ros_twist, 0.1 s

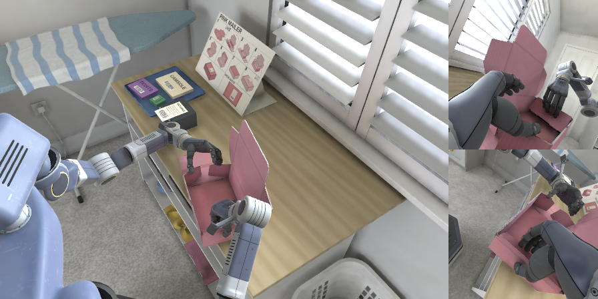R 471 -25 823, -9 -1 -100, 2 100 -1, 29, tips 13 26 124, 21 70 125, 4 70 125, -12 71 121, -28 71 109. L 535 199 857, -35 -92 -19, -78 39 -49, 76, tips 19 -3 125, 21 -94 125, 4 -95 125, -13 -95 121, -28 -96 107. Base. Camera 181 -528 1773, 36 59 -72, 85 -52 -1

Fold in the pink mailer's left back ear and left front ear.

right_twist: {linear: {x: 0.000, y: 0.000, z: 0.000}, angular: {x: 0.00, y: 0.00, z: 0.00}}
right_gripper: {position: 0.026}
right_thumb: {thumb_x: 0.000, thumb_y: 0.000, thumb_z: 0.000}
right_index: {index_x: 0.000, index_y: 0.000, index_z: 0.000}
right_middle: {middle_x: 0.000, middle_y: 0.000, middle_z: 0.000}
right_ring: {ring_x: 0.000, ring_y: 0.000, ring_z: 0.000}
right_little: {little_x: 0.000, little_y: 0.000, little_z: 0.000}
left_twist: {linear: {x: 0.006, y: -0.036, z: 0.003}, angular: {x: -0.03, y: -0.05, z: -0.20}}
left_gripper: {position: 0.083}
left_thumb: {thumb_x: 0.000, thumb_y: 0.000, thumb_z: 0.000}
left_index: {index_x: 0.000, index_y: 0.000, index_z: 0.000}
left_middle: {middle_x: 0.000, middle_y: 0.000, middle_z: 0.000}
left_ring: {ring_x: 0.000, ring_y: 0.000, ring_z: 0.000}
left_little: {little_x: 0.000, little_y: 0.000, little_z: 0.000}
cmd_vel: {linear: {x: 0.000, y: 0.000}, angular: {z: 0.00}}
